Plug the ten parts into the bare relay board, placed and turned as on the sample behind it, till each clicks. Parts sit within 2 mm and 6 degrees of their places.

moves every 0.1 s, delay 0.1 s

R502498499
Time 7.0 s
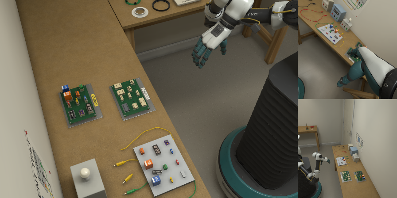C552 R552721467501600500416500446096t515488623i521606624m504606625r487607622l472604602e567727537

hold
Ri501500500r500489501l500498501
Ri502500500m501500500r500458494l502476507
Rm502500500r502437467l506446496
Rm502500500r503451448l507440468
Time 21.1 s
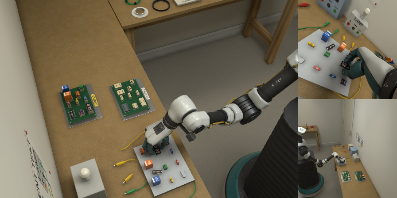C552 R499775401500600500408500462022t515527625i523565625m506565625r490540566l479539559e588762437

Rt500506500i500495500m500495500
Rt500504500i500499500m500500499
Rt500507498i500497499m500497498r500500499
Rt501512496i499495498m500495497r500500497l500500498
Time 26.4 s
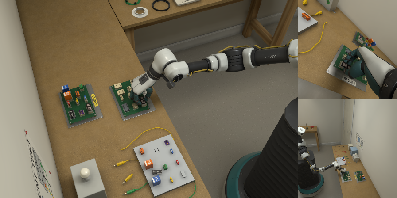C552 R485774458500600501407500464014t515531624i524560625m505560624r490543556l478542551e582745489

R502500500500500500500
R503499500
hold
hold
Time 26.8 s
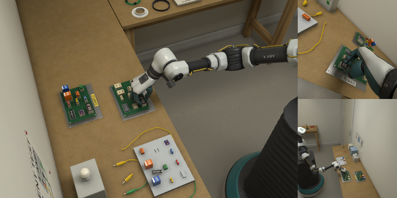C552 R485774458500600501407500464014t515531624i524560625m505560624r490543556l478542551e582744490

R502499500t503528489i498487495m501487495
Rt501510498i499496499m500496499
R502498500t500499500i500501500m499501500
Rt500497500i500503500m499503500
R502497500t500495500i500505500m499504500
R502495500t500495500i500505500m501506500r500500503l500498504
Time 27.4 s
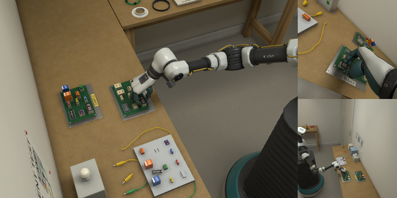C552 R485774458500600501407500464019t515529625i524562625m504563625r490543556l478542551e582744490

R502486500t500498500m501504500r500499503l500499503
R503477497500500502500r500498507l501498505
R508470487499500508500m501500500r500499504
R516469474499500514500l500500502
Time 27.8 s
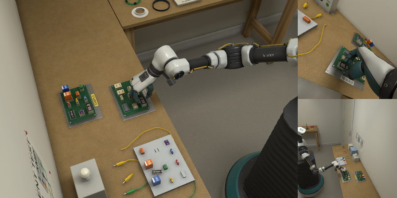C552 R485769458499600501407499464027t514525625i524567625m505568625r490541560l478540554e582742492

R524475460498499517500r500500502l500500502
R528485452497499517500t501501500
R530494447496499517500r500500502l501499502
R529498447495499515500r500500502l500500502
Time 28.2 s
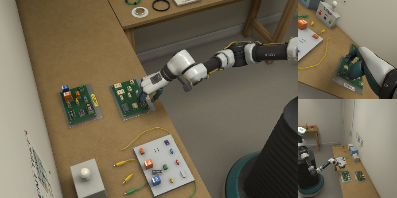C552 R493760444478597499409479464027t515526624i524567625m506567625r490541563l478539558e588746495

R528500448496499504500
R525501449498498492500l500500501
R522504452500498486500r500499501
R518509458502499485500
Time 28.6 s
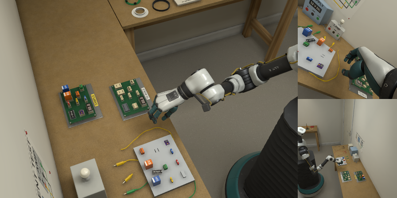C552 R503760422471595493412470464026t515526625i524567625m506567625r490541565l478539560e595764472

R512513472503499485500
R507513485503499487500
R503508496502500492500
R501502499501500497500
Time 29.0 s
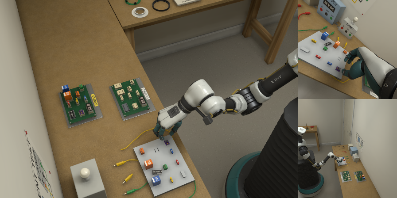C552 R509765410491599496408490462026t515526625i524567625m506567625r490540566l478539560e593766450

hold
hold
R502504500t500501500
R502509500t500508498i499496499m500497499r500500499l500500499
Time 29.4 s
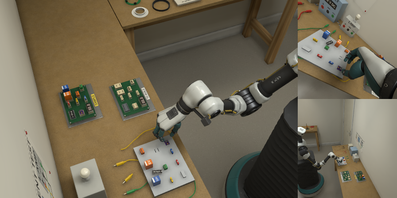C552 R509766410493600497408493462026t515526625i524567625m506567625r490540566l478539560e592766449

R502514500t500502500i500498500m500497500r499500500l501500500
R501514499500500500500t501510498i499496499m500496499r500501499l500500499
R501513499t500498501i500501501m500501501r500500501l500500501
R501510499i500501501m500501501
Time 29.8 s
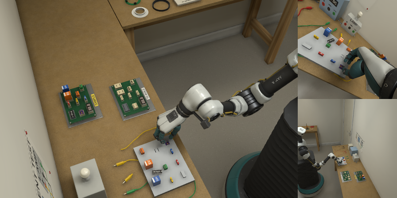C552 R509771410494600497408493462018t516532624i524564625m506564624r490540566l479539559e595768450

R501506500t499495501
R501503500
Rl500500499
hold
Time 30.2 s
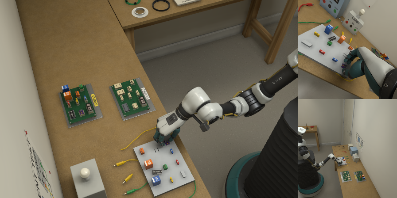C552 R509775410494600497408493462021t515529624i524565626m506565625r490540567l478539560e597768450

hold
Rt500505500i500494500m500495500
hold
R502498500t500505500i500493500m500495500
Rt500504500i500493500m500495500
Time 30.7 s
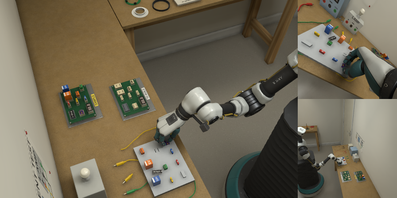C552 R509775410494600497408493462013t515533624i524560626m506561625r490540567l478539559e597768450

Rt500504500i500493500m500495500
Rt500501500i500497499m500494500
Rt500500499m500494500
R501499500t500504499i499495499m500498499r500500499
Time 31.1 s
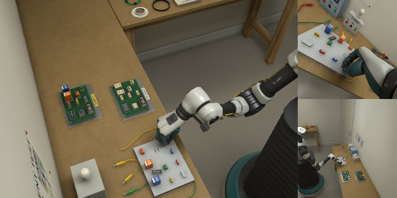C552 R509775410494600497408493462007t515534625i524555626m506556626r490540567l478539559e597769450

Rt500510498i499493499m500498498r500501498l501501499
Rt501514496i498492498m500497497r500500497l501501497
R501498500m500496497r500500497
R501496500i498492497m499494497r500500497l501500498
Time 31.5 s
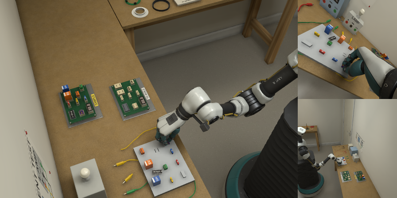C552 R509775410494600497408493462004t515536625i524554627m506556626r490540564l479540557e597768451

R501491500t501508498i499493498m499494498r500500497l500500498
R501483500r500500497l500500498
R498476504r500500497l500500498
R492472512t501509497i498496498l500501498
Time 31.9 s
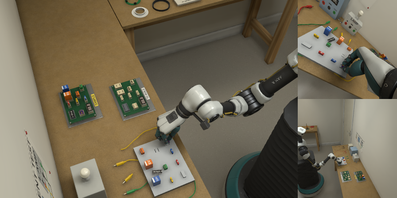C552 R509771410494600497408493462003t515536625i525552626m506556626r490540560l479540555e595768450

R484474523
R476481534500501500500r499501499l500501499
R472489540
R471493542
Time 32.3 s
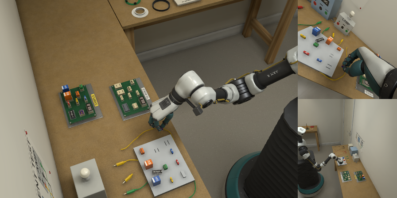C552 R501763421494600497408493462003t515536624i524553626m506556626r490541559l478541553e587761460

R471496541i499494498r500501499l500500499
R471498541t501510497m500494497
R471500541500501501500t501511497r500501498
R471502542t501512497i498494498l500501499
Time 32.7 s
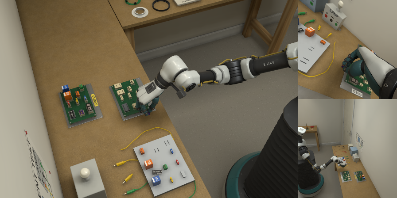C552 R489762438494600497407494463003t515536624i525552626m506556626r490542558l478541552e581751476

R473506538t501511497r500501499
R478512531m500493496r500501499
R486516520
R495515509
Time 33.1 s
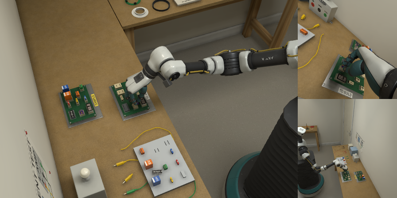C552 R478766453494600497407493463003t515537625i524552626m506556626r490543556l478542551e578744482

R500511502
hold
R502500499
R502498499
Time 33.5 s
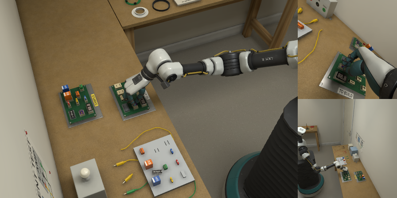C552 R477771454493600497407493463003t515537625i524552626m506556626r490543556l478542551e578745482

hold
hold
R502498499499500501500
R502499499499500502500
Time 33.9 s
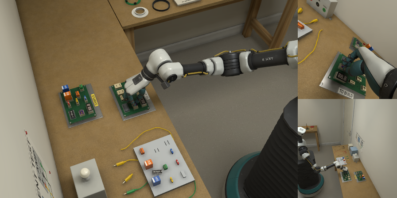C552 R477771454493600497407493463003t515537625i524552626m506556626r490543556l478542551e578745482

R502500499
R501501500
R501502500
R502503500
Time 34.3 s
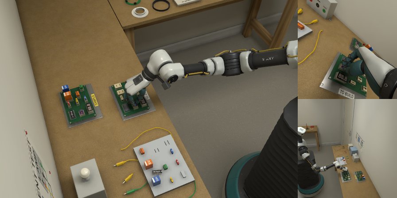C552 R477771454492600496407491463002t515537625i524552626m506556626r490543556l478542551e579745483

R502504500
hold
R501504500
hold
hold
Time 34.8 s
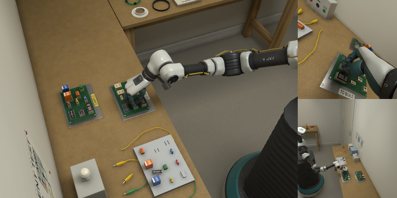C552 R477771454491600496407490463003t515536625i524552626m506556625r490543556l478542551e579746483

R501502500
R501500500
R501498500
R502496500t502512496i499496499
hold
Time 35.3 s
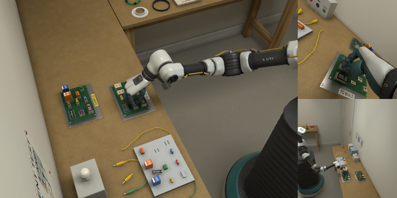C552 R477771454492600496407491463003t515536625i524552626m506556625r490543556l478542551e579745483

R501496500
hold
hold
R502499500499499502500
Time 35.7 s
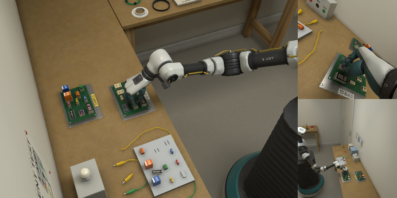C552 R477771454492600496407491463002t516537624i525552626m506556626r490543556l478542551e579745483

R502500500499499503500
R502500500499499502500
R502501500
R501503500
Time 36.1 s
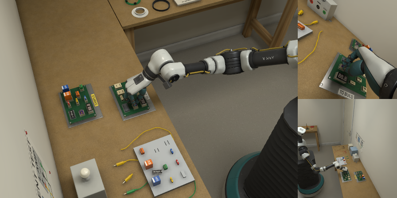C552 R477771454489599495408488462002t516537624i525552626m506556625r490543556l478542551e580745485

R501503499
R501504499
R501505499
hold
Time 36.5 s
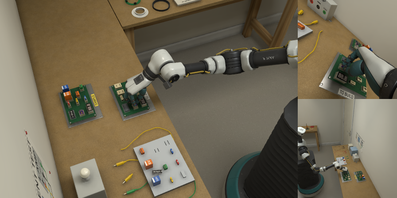C552 R477771454489599495408487462002t515537624i524551626m506556625r490543556l478542551e580745485

hold
R501502500
R501500500
R501498500
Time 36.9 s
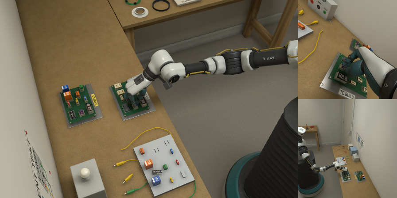C552 R477771454489599495408488462002t515537624i524551626m506556625r490543556l478542551e580745485

R501496500
hold
R501496499t500509497i499497499
Rt500508498i499498499m500494497
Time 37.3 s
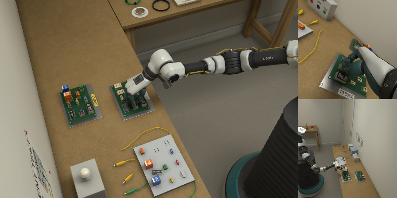C552 R477771454490599495408488462002t515537624i524551626m506556625r490543556l478542551e580745485

Rr500500501
Rl501499501
R501498500
hold
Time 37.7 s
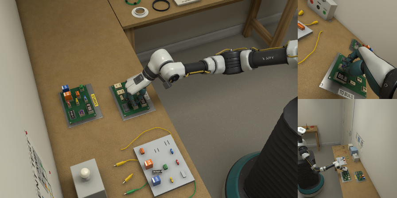C552 R477771454489599495408488462002t515537625i524552626m507556625r490543557l478541552e580745485

R501499500500498500500
R501500500500497500500
R501501500
R501502499t500509497
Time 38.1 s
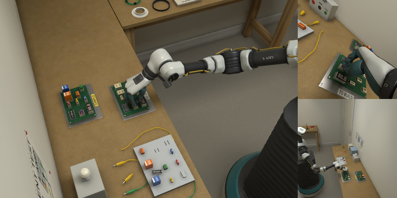C552 R477771454490599495409488460002t515536625i524552626m507556625r490543557l479541552e580745485

R501503499t501510496m499493497r500500499
R501504499t501512496i499497499l500501499
R501505499
R502506500r500501499
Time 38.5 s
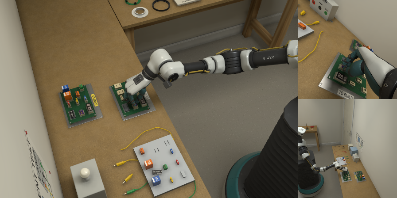C552 R477771454489599494409488460002t515536624i524551626m506556625r490542557l478542551e580745485

Ri499498499
hold
hold
R501503499
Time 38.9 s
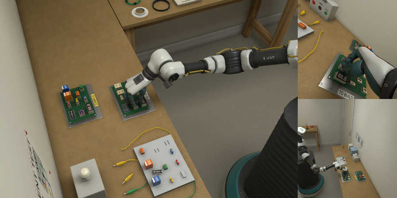C552 R477771454489599494409487460002t515536624i524551625m506556625r490543556l478542551e580745485

R501501499
R501499499
R502497499
R503496499498498501500
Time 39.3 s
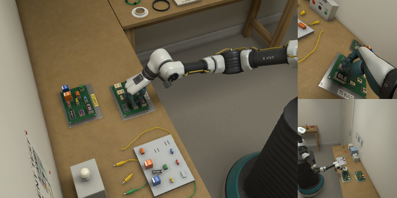C552 R477771454489599494409488460002t515537624i524551625m506556625r490543556l478542551e580745485

R504496499496495503500
hold
hold
hold
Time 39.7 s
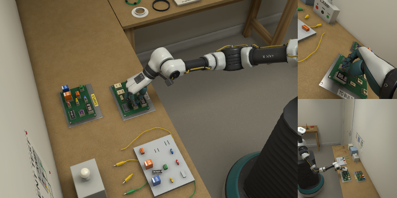C552 R478771454487599490411484456002t516537624i524552626m506556625r490543556l478542551e581743489

R501498501496494502500
R502499502492489503500
R502499504494491502500
R502500502
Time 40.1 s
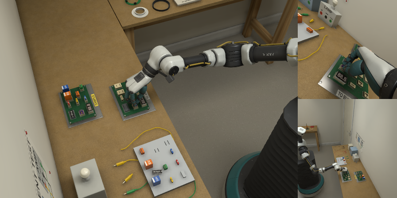C552 R478771454486598483416479449002t516537624i524552626m506556625r490543556l478542551e581741492

R501500499
R501501498t498510497i499496499
R501502499
R501503500
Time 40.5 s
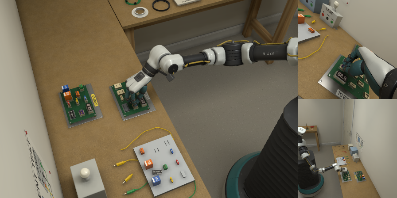C552 R478771454486597482417479448002t516537624i524552626m506556625r490543556l478542551e581740493

hold
hold
R502505500501499499500
R502508500503499499500
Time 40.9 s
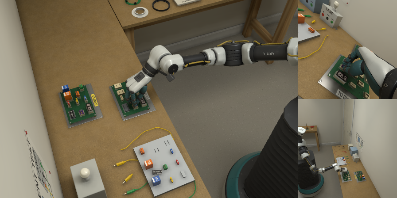C552 R478771454486597482417479448002t516537624i524552626m506556625r490543556l478542551e581741493

R502510499
R502513500503500499500
R502515500
R502515500502500499500
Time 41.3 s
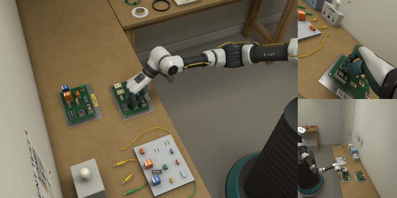C552 R478773454486598485418480447001t515538624i524551626m506556625r490543556l478542551e581741491

R502517500502500498500t501510497i498494498m500494498
R502519500
R502516501500500497500
R502511501499500498500
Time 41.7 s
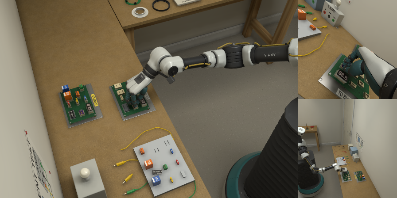C552 R478773454485598485418480446001t516538624i524551626m506556625r490543556l478542551e581742491

R501506501499500498500
R501502500499501499500
R501501500499501499500
hold
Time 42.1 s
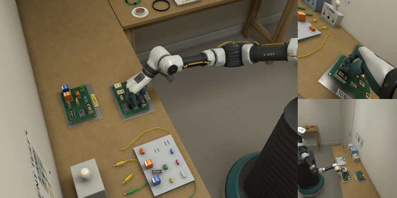C552 R478773454486598483418479447001t516538624i524551626m506556626r490543556l478542551e581741492

hold
Rt500508498i499496499m500495498
R502500500t500503499i500499499m500498499
Rt500499500i500501500m500501500
R501499500t500497500i500503500m500503500
R501498500t500495500i500505500m500505500
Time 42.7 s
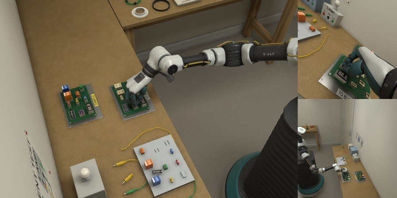C552 R478773454487598482417479447003t516537624i524552626m506557626r490543556l478542551e581741493

R501496500t499492500i499513499m500507499r500498503l501498503
R502488499t499493499i501514499m500503499r500499503l500499503
R504478497501501501500t499498500i499510499r500498506l500498505
R511471486502502505500t500501500i500501500m500499500r500499504l500499503
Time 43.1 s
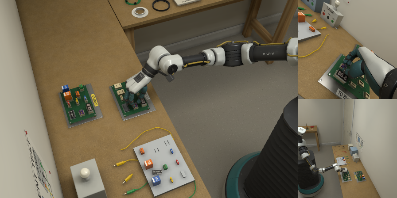C552 R478771454487598483417480447019t515530624i524563625m506564625r490542558l479541553e581740493

R520472474504504510500i500497500
R529479461504505512500i500496501r500500502l500500502
R534486454503506512500
R535493451500506512500r500500502
